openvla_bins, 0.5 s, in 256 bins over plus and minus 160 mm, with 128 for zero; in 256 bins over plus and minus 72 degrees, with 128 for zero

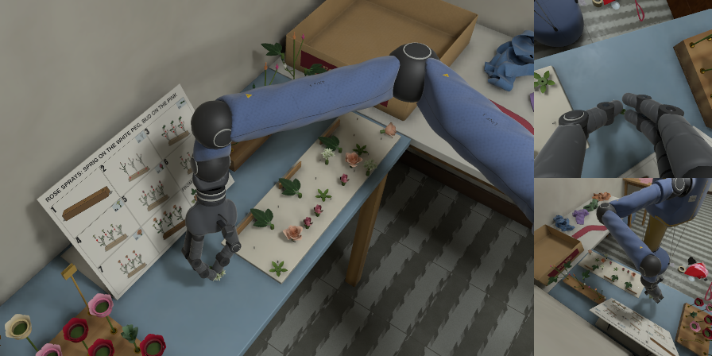R -120 196 1265, -3 87 50, -89 21 -42, 0, tips 0 -12 176, 15 8 177, -15 13 178. Base. Camera 1183, 0 -62 -78

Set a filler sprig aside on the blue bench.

128 131 131 128 128 128 0 128 128 128 128 128 128 128 128 128 128 128 128
